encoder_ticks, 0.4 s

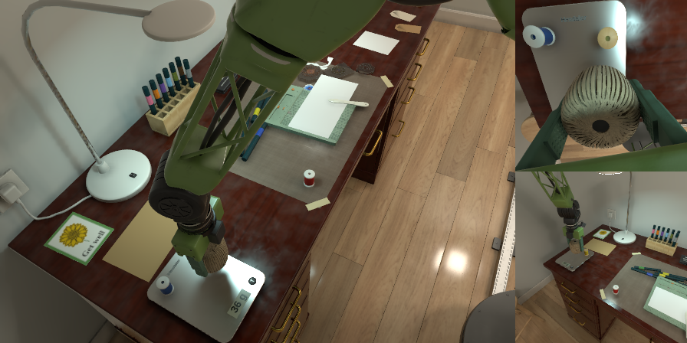R joints -14 56 93 0 31 15, 905 216 106, -1 0 -100, 0 -100 0, 71. Torso joints 753. Base. Camera 636 506 817, 27 -57 -77, -94 -34 -8
1885,2687,3106,2046,2404,2213,71,753,0,0,2048

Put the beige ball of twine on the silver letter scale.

1860,2729,3061,2049,2404,2235,61,753,0,0,2048
